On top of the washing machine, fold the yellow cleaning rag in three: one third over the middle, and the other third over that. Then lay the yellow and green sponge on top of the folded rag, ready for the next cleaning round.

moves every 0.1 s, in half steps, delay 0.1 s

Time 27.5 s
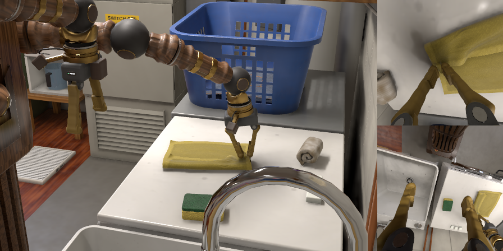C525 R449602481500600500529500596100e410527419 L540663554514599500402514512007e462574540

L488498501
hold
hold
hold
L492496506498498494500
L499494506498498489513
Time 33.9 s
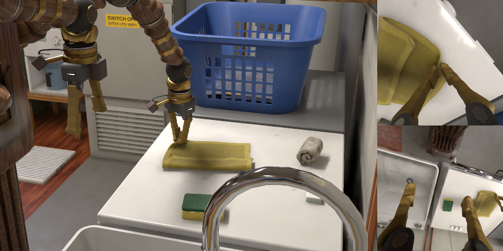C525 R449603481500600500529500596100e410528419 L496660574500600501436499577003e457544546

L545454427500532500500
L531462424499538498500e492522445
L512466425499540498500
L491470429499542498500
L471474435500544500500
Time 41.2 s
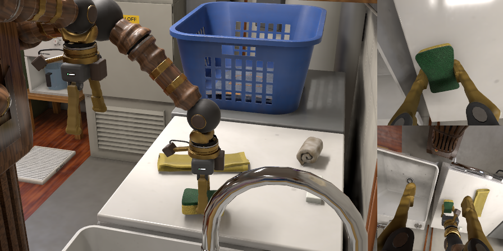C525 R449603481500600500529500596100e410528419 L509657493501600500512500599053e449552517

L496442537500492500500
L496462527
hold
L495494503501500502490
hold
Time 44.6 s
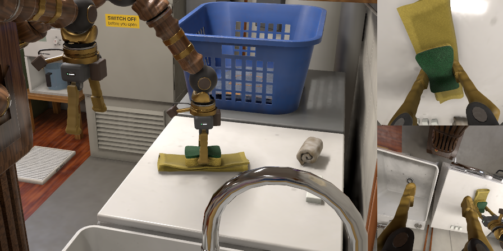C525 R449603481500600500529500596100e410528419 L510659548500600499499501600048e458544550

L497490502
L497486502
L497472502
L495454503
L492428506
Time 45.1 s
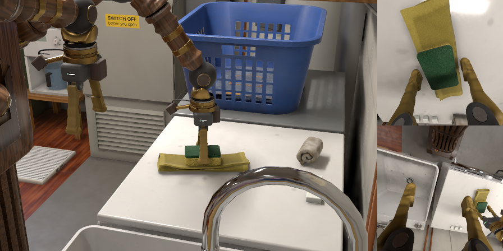C525 R449603481500600500529500596100e410528419 L510655548501600499499501600086e456541550

L482412509
L464406522
L447408533
L437412542
L433418544
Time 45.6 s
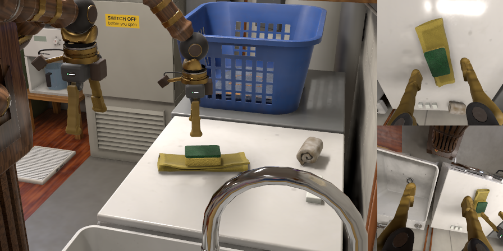C525 R449603481500600500529500596100e410528419 L503635553501600499499501600086e446523554

L440430540
L450444533
L468466521
L485484510501500502500
hold
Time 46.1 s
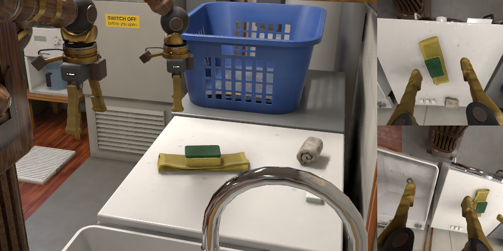C525 R449603481500600500529500596100e410528419 L493624559501600499499501600086e436513558

hold
hold
hold
hold
hold
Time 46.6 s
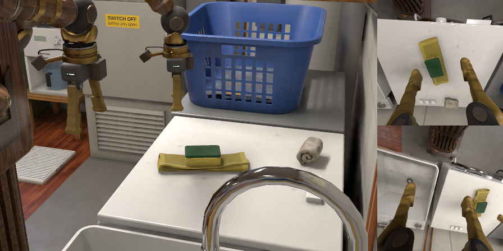C525 R449603481500600500529500596100e410528419 L493624559501600499498501600086e436513557

hold
hold
hold
hold
hold
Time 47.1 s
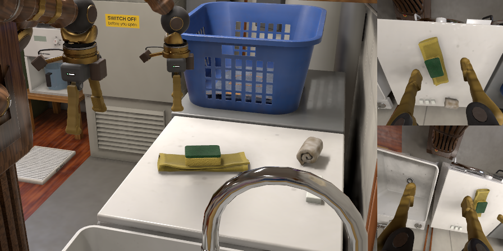C525 R449603481500600500529500596100e410528419 L494625559501600499499501600086e437513557

done
